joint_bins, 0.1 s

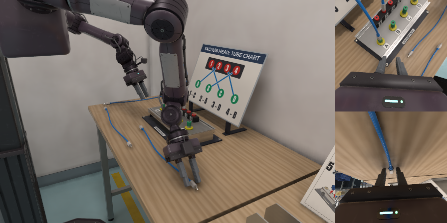R joints 77 33 -139 82 -68 -27 63, 391 -416 18, 0 -64 -77, 100 -1 0, 28. L joints 56 57 -85 110 -41 -18 70, 454 113 126, 28 -42 -86, -84 -55 0, 27. Torso joints 899. Base. Camera 55 -902 478, 43 82 -37, 89 -46 0

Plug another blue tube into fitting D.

128 127 128 127 127 128 128 0 135 112 127 126 94 122 153 74 128 128 128 128
